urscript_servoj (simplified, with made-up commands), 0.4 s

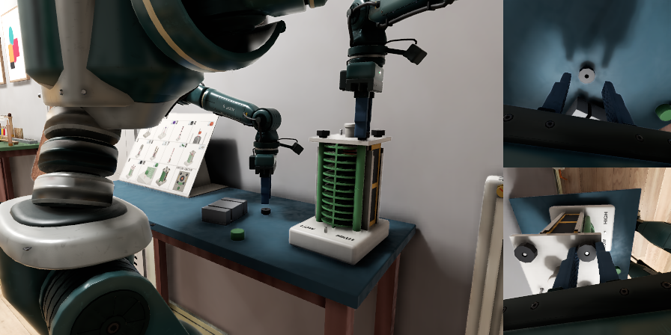R joints 101 56 -96 119 -84 89 -45, 393 -216 244, 1 1 -100, -95 -30 -1, 25. L joints 76 25 -103 97 -105 74 24, 421 67 50, -1 0 -100, -78 -62 1, 46. Torso joints 395. Base. Camera -184 -521 285, 67 72 -18, 73 -68 0
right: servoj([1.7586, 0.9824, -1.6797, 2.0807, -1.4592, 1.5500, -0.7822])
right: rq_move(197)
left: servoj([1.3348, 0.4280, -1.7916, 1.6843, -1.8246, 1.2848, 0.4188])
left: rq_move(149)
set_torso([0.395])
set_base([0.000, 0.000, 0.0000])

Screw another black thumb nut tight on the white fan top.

right: servoj([1.7556, 0.9800, -1.6834, 2.0754, -1.4568, 1.5521, 0.0960])
right: rq_move(215)
left: servoj([1.3323, 0.4268, -1.7931, 1.6815, -1.8270, 1.2826, 0.4190])
set_torso([0.397])
set_base([0.000, 0.000, -0.0004])
